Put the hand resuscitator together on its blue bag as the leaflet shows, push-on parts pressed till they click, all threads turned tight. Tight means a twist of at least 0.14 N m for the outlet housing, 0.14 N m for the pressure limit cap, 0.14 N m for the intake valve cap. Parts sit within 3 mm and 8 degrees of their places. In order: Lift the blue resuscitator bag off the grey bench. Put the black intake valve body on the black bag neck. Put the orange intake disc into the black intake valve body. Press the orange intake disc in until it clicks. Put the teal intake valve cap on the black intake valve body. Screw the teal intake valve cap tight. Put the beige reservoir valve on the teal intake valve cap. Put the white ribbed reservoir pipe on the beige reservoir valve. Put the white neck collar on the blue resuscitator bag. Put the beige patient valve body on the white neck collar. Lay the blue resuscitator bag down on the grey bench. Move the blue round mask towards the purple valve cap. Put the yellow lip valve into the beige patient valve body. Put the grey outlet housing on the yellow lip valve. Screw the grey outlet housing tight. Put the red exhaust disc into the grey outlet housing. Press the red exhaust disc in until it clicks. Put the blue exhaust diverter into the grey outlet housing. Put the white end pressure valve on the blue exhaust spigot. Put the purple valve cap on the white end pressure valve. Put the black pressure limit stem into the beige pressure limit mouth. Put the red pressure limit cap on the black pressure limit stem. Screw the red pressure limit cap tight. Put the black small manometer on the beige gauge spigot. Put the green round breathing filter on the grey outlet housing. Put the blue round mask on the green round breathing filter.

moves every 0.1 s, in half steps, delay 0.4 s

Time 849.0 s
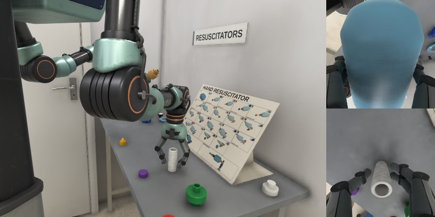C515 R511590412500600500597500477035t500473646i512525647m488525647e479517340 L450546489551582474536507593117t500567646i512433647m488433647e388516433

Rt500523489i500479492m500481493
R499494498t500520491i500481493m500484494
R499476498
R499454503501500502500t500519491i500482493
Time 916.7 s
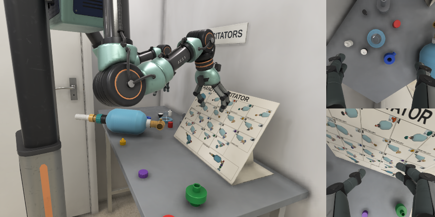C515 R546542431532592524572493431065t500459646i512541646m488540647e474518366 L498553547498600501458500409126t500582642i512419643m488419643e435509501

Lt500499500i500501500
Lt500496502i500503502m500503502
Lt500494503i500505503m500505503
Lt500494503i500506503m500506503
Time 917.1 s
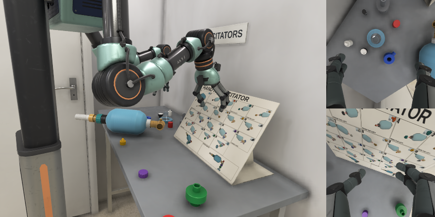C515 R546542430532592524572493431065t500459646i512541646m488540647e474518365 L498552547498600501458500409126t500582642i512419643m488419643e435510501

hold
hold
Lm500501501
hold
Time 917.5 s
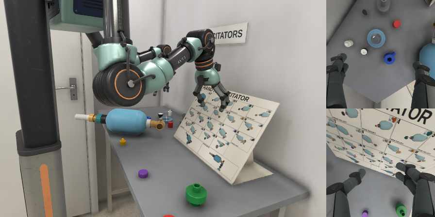C515 R546542431532592524572493431065t500459646i512541646m488540647e474518365 L498552547498600501458500409126t500578644i512422645m488422645e435509501

L500500500500498500500t500496500i500505500m500506500
L507514502500484500500t500488500i500513500m500513500
L517530505499466498500t500488500i500512500m500512500
L527546505501450497500t500490500i500512500m500512500
L531556504501438497500t500493500i500512500m500512500
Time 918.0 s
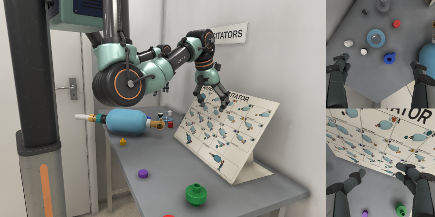C515 R546542431532592524572493431065t500459646i512541646m488540647e474518365 L498552547498600501458500409126t500575645i512426646m488426646e435510501

L530562502501432497500t500495500i500512500m500512500
L525560500501434496500t500495500i500512500m500512500
L518548498501446496500t500494500i500512500m500512500
L512532498499462498500t500492500i500512500m500512500
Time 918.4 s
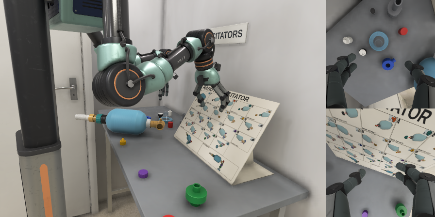C515 R546542431532592524572493431065t500459646i512541646m488540647e474518365 L502560548498600501484500401103t500561646i512441647m488441647e437508502

L504514499499480498500t500491500i500512500m500512500
Lt500490500i500505500m500505500
Lt500491500i500505500m500505500
Lt500491500i500504500m500504500
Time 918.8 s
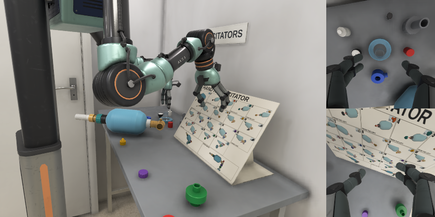C515 R546542431532592524572493431065t500459646i512541646m488540647e474518365 L507571548500600500525500403081t500554646i512456647m488456647e441505503

Lt500489500
Lt500490499i500509499m500509499
Lt500497500i500501500m500501500
L498504501t500490498i500507499m500507499
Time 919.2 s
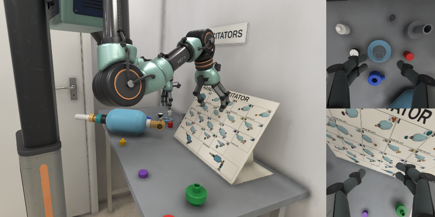C515 R546542431532592524572493431065t500459646i512541646m488540647e474518365 L508573548500600500531500405061t500543646i512465647m488465647e442505504

L497516503500498500500t500499500i500497500m500497500
L498524505t500501500
L497528503
L498530501502500499500
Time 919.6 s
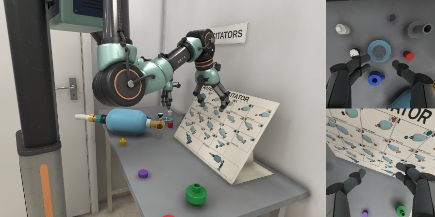C515 R546542431532592524572493431065t500459646i512541646m488540647e474518365 L508573548500600500531500405046t500534645i512470646m488470646e442505504

L499530498
L499526498
L497520499
L497514499
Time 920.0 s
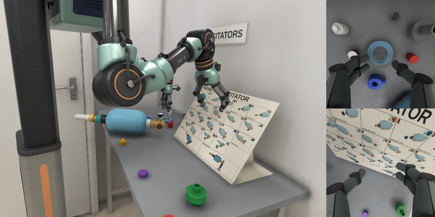C515 R546542431532592524572493431065t500459646i512541646m488540647e474518365 L508578549500600500532500405048t500533645i512468646m488468646e442504505

L497506499
hold
hold
hold
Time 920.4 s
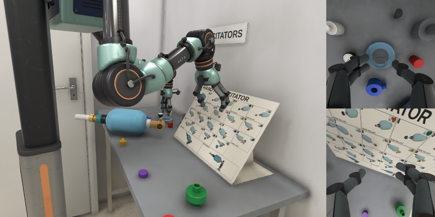C515 R546542431532592524572493431065t500459646i512541646m488540647e474518365 L508583549500600500531500405048t500533645i512468646m488468646e443503506

Lt500492500i500508500m500508500
Lt500488500i500511500m500511500
Lt500488500i500511500m500511500
Lt500496499i500503500m500503500
Lt500483493i500514496m500513496
Lt500469484i500524490m500525490
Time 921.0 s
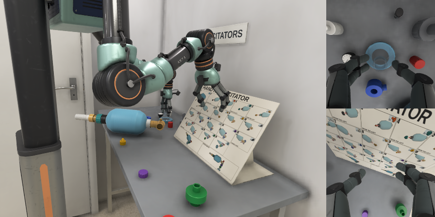C515 R546542431532592524572493431065t500459646i512541646m488540647e474518365 L508584549500600500532500405045t500532645i512469646m488469646e444503506

Lt500463477i500531486m500532485
Lt500466480i500527488m500531486
Lt500472485i500522491m500527489
Lt500476489i500518493m500524491
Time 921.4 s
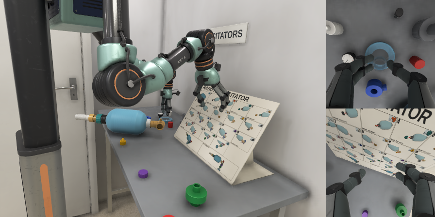C515 R546542431532592524572493431065t500459646i512541646m488540647e474518365 L508584549500600500531500405024t500520644i512480646m488478646e444503506

hold
Lt500477489
hold
R492506507501492504500t500491500i500508500m500508500 L497486499t500477490i500517494m500522492
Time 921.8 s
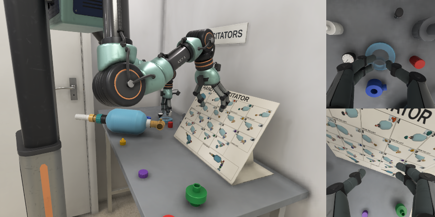C515 R546542431532592524572493431065t500459646i512541646m488540647e474518365 L508584549500600501532500405020t500517643i512483645m488479646e444503506

R480520522504478511500t500483500i500516500m500517500 L499464498i500516494
R467532539507460519500t500481500i500519500m500519500 L503444490494504496500t500478490
R455540554512448523500 L504432475486512490500m500521492
R447540561519440525500 L507438453474522480500m500522492
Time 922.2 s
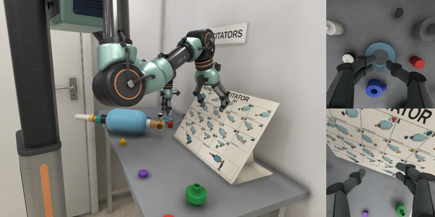C515 R546542431532592524572493431066t500458646i512541646m488541647e474518365 L508584549500600500532500405020t500518644i512483645m488479646e444503506

R443532560526440525500 L511460428463534468500t500476488i500518492m500524490
R441522561532440525500 L514470412458544458500t500473486i500520491m500526489
R444512558538444523500 L515468410457546449500i500521491
R446500557543446521500 L512458409459546443500
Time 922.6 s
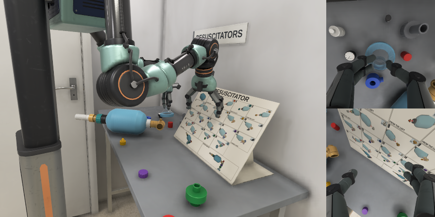C515 R538549440510593536589508455104t500439646i512560647m488560647e475518368 L509573545505600494526493404020t500518644i512482645m488479646e441505504

R452490555548450517500 L507448413461544437500
R457480551553456513500 L497444418465542436500
R462472549558462514500 L487442420467540431500
R471462544561468510500 L476442426470534428500
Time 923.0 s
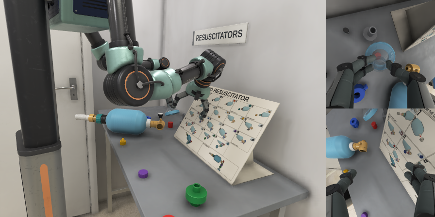C515 R526554453476581554596529499106t500438646i512561646m488561647e478519371 L513566527528588462490463408020t500518644i512483645m488479646e433510503

R479454541567474508500 L467440431473528425500
R490448537570482507500 L460434442475522422500
R501444532570490505500 L456428452476514419500
R507448525563496503500 L456430465479508427500
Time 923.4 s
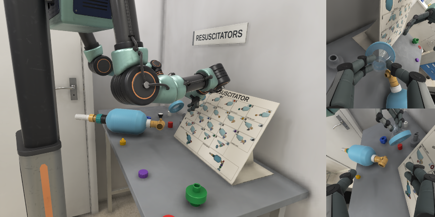C515 R517549464450554568587531539106t500438646i512561646m488561647e482519375 L513554510547558433446459426020t500518644i512483645m488479646e423514501

R510458518549500502500 L463444479485502444500t500474487i500520492
R508474510530502502500 L477462489490500465500
R503488503513502502500 L490484495495500485500
L497494497498500494500
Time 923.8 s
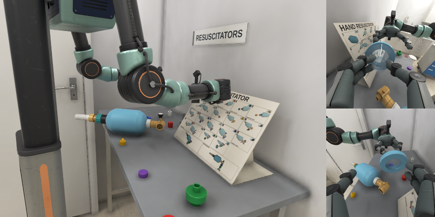C515 R516538472440516579580511559106t500438646i512561646m488561647e485519380 L505539498557517420421486440020t500518644i512483645m488479646e410518497

hold
hold
hold
hold
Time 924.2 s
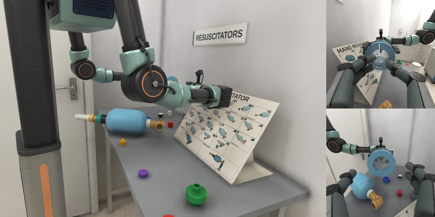C515 R517533474441499581581500559106t500438646i512561646m488561647e487519382 L501533496559500419419500441020t500518644i512483645m488479646e405519495

hold
R498500501
hold
R497498499
hold
R497498499
R493498505499504498500
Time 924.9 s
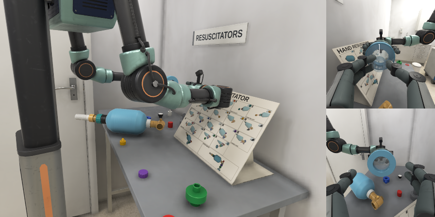C515 R517533474441500581581500559106t500438646i512561646m488561647e487519382 L501533496559500419419500441020t500518644i512483645m488479646e405519495

R488498513499508498500
R479498524
R473498533
R474498535 Lt500475488i500519492
R479498531
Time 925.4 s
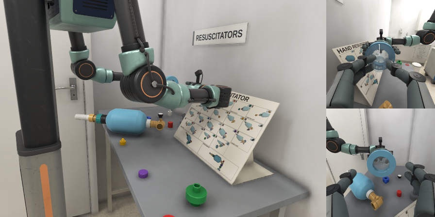C515 R517533475442500582582500558106t500438646i512561646m488561647e486519382 L501533496559500419419500441020t500518644i512483645m488479646e405519495

R486498520
R489498512
R493498505
hold
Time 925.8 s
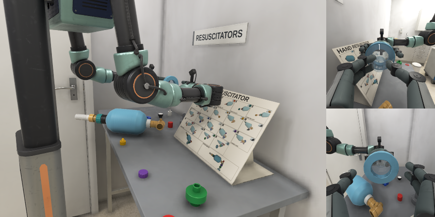C515 R512533481444500583583500556106t500438646i512561646m488561647e481520386 L501533496559500419419500441020t500518644i512483645m488479646e405519495

L497498499
hold
hold
hold
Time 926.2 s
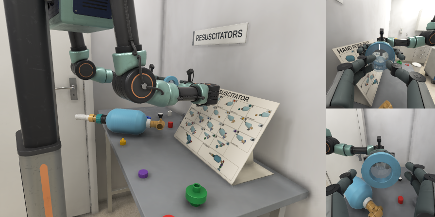C515 R510533484444500583583500556106t500438646i512561646m488561647e479520389 L501533496559500419419500441020t500518644i512483645m488479646e405519495

hold
R499498498
hold
R499498498
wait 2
Rt500510500i500491500m500492500
Rt500513500i500487500m500489500
Ri500488500m500489500
Rt500506500i500495500m500490500
Rt500503500i500495500m500495500
Rt500504500i500496500m500496500
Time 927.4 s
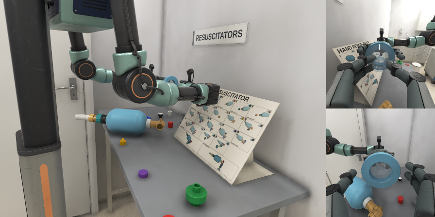C515 R511533484444500583583500556102t500440646i512559646m488559647e480520389 L501533496559500419419500441020t500518644i512483645m488479646e405519495

Rt500502500i500493500m500494500
Rt500521498i500480498m500480498
Rt500539492i500468495m500467494
Rt500542490i500468494m500467494
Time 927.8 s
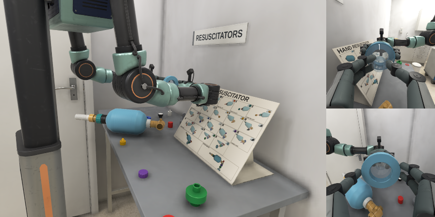C515 R510533484444500583583500556080t500450646i512548646m488547647e480520389 L501533496559500419419500441020t500518644i512483645m488479646e405519495

Rt500539491i500467493m500466493
Rt500534493i500472495m500471495
Rt500527496i500477497m500476497
Rt500520498i500482498m500482498
Rt500513499i500487499m500486499
Rt500510500i500490500m500489500 Lt500487495i500510496m500514495
Rt500509500i500491500m500491500 Lt500499500i500501500m500501500
Rt500508500i500492500 Lt500501500i500499500m500499500
Rt500511500i500490499m500490499 Lt500502500i500497500m500497500
Rt500513500i500489499m500488499 Lt500503500i500496500m500496500
Rt500514500i500488499 Lt500508500i500490500m500492500
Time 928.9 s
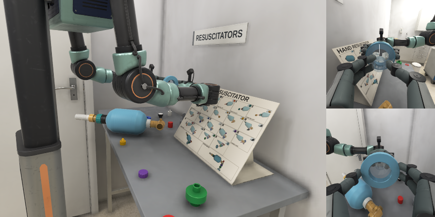C515 R511533484444500583583500556076t500451645i512544647m488544647e480520389 L501533496559500419419500441021t500519644i512483645m488479646e405519495

Rt500513499i500489499m500489499 Lt500510500i500490500
Rt500512500i500490500 Lt500508501i500492501
Rt500511500i500491500m500490500
Rm500491500
Rt500510500i500492499
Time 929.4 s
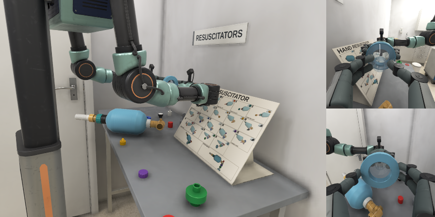C515 R510533484444500583583500556076t500450645i512543646m488544647e480520389 L501533496559500419419500441031t500524645i512477646m488474646e405519495

Rt500511500i500491499
Rt500513500m500490499
hold
Rt500512500
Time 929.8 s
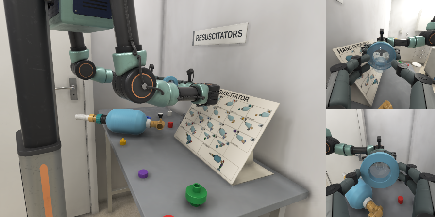C515 R510533484444500583583500556076t500450645i512543647m488544647e480520389 L501533496559500419419500441045t500532645i512470647m488470646e405519495

R493512492492498496500 L486502509t500508500i500491500m500491500
R482536479478496493500 L466508529497498499500t500510500i500489500m500489500
R472562461459496487500t500511500m500491499 L437522539493492498500i500491500m500491500
R466582444445496481500 L410538538486486496500
R470590428435498478500i500492500m500492500 L387554529482478496500
R478590414433502477500t500510500 L378562520482472498500
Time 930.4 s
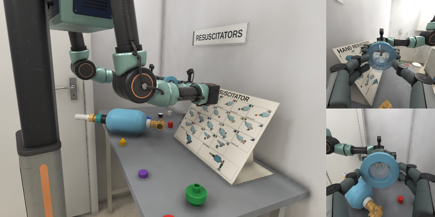C515 R510534483444502582583500556076t500450645i512543646m488543647e479520389 L501533497559500419419500441049t500534646i512468647m488468646e404519496

R492582405431508478500 L375566512484466502500
R503572399433512477500t500513500i500491499m500490499 L375562512486464503500
R513558394434516475500t500514500i500490499m500489499 L376558514489464506500
R521548386435520472500 L373554517493464509500
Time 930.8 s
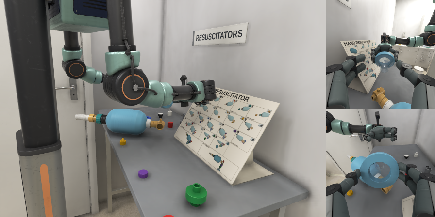C515 R505550473444536574582511557076t500450645i512543647m488543647e474520383 L485540505566492425425496434065t500542646i512459647m488459646e389518499

R526532383436524469500t500513500 L371550518496464514500
R530516381440526468500t500512500m500490499 L373544517501466515500
R532506385444528467500 L367542507502468516500
R530502394451528469500 L368534491503472516500
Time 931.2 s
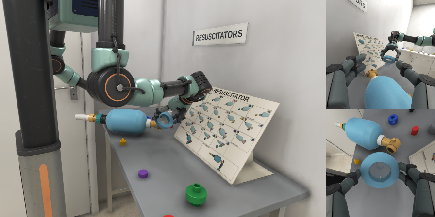C515 R505566452458575551588521542076t500450645i512543647m488543647e466520375 L459553508582487445444487418066t500542646i512459647m488459646e367512495

R526512417464524475500t500511500i500491499m500491499 L371526476506476517500
R519536445477516483500 L369518466508480516500
R510550473488506491500i500492500 L386512466507484514500
R503550490495502498500m500492500 L410506472507490513500
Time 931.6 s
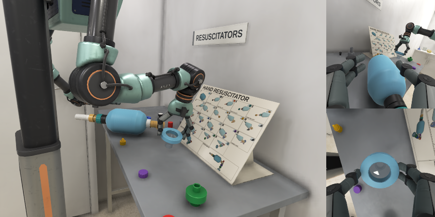C515 R512571428484597519598512517076t500450645i512543647m488543647e459518367 L433563512594496467467482407066t500542646i512459647m488459646e350502493

R501532497 L450502484503494508500
L478500493
R502502499t500514500i500490499m500490499
R502500499t500515499i500489499m500489499
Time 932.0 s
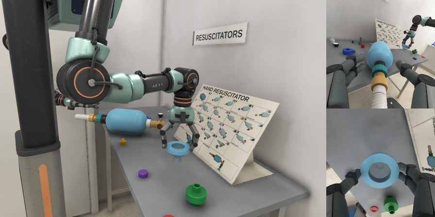C515 R516577415499600502600501504076t500450645i512543646m488543646e455516365 L406568506598509481483484403066t500542646i512459647m488459646e337490488

hold
Rt500514500
Rt500513500i500490499
R503500501t500512500m500490499 L504500499
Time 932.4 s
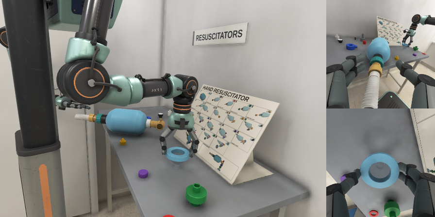C515 R516582415499600501600501503076t500450646i512543647m488544647e454516366 L399568504598512484486484402066t500542646i512459647m488459646e335487487

Rt500512500i500491499
L504498499
Rm500491499 L502498499
Rt500511500
hold
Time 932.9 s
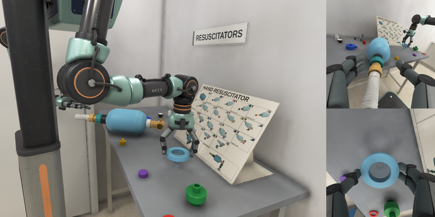C515 R516582415499600502600501503076t500450645i512543647m488543647e455516366 L400568504598512484486484402066t500542646i512459647m488459646e335487487

R502504499m500491500
R502508499
R502510499
R500508500
R502500499
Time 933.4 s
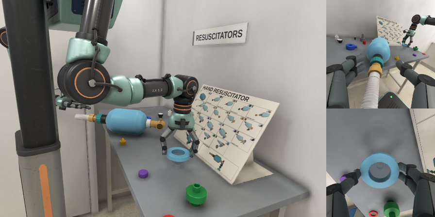C515 R516582415499600502600501503076t500450646i512543646m488543646e455516366 L400568504598512484486484402066t500542646i512459647m488459646e335487486

hold
R501500497
hold
hold
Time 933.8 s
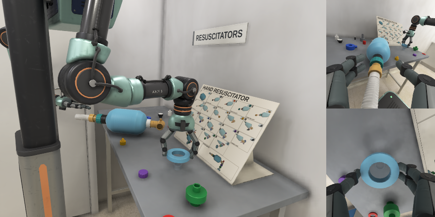C515 R517583415499600502600501503076t500450646i512543646m488543647e455517366 L400568504598512484486484402066t500542646i512459647m488459646e335487486

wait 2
Rt500505500i500496500m500496500
R500500500t500499500i500501500m500501500
Rt500498500i500502500m500502500
Rt500497500i500503500m500503500
Rt500497500i500504500m500504500
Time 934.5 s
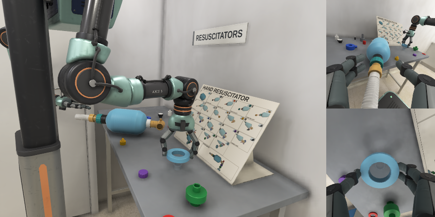C515 R517583415499600501600501503078t500449645i512544646m488544647e455517366 L400568504598512484486484402066t500542646i512459647m488459646e335487486

Rt500493500i500510500m500510500
Rt500491500i500513500m500513500
Rt500494500
Rt500498500i500506500
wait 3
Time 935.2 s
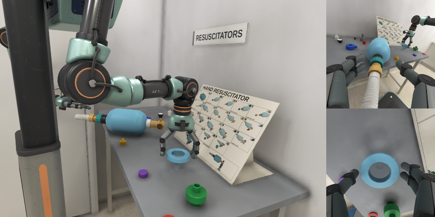C515 R516583415499600502600501503095t500441646i512553647m488554647e455517366 L400568504598512484486484402066t500542646i512459647m488459646e335487486

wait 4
R501494497
R501486497
R500470500
R500452500
R500456500
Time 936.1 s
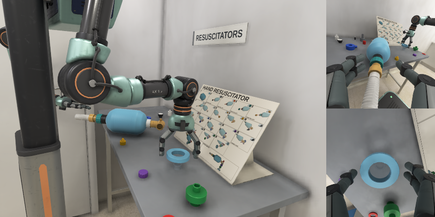C515 R517583415499600502600501503103t500440646i512559647m488559647e455517366 L400568504598512484486484402066t500542646i512459647m488459646e335487486

R502476499
hold
hold
hold
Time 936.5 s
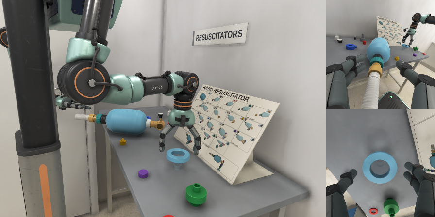C515 R516578415499600502600501503103t500440646i512559647m488559647e455516365 L400568504598512484486484402066t500542646i512459647m488459646e335487486

hold
R503498471499502496500
R507496440498502494500
R507492413497502492500
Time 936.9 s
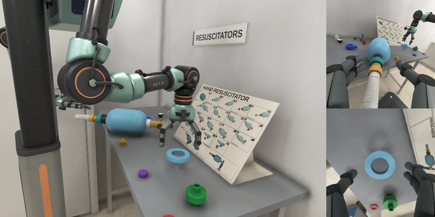C515 R517575415499600502600501503103t500440646i512559647m488559647e455516365 L400568504598512484486484402066t500542646i512459647m488459646e335487486

R503486401500502494500
R492476405
R481470422501498504500
R474470445503498508500
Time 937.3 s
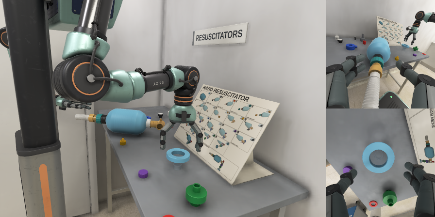C515 R517574408502600500600498502103t500440646i512559647m488559647e456514358 L400568505598512484486484402066t500542646i512459647m488459646e335487487

R476478468501498508500
R484486484500498506500
hold
hold
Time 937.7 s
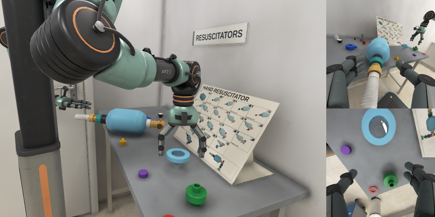C515 R515569390502600501600498503103t500440646i512559647m488559647e467497329 L400568504598512484486484402066t500542646i512459647m488459646e335487487

hold
R500500500
B500505507
B500513520
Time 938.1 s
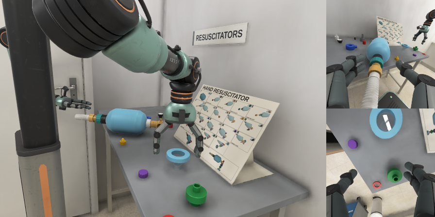C515 R512567387499600501600501503103t500440646i512559647m488559647e475487320 L400568504598512484486484402066t500542646i512459647m488459646e335487486

B499524537
B499534551
B498542562
B498547571
B497550576
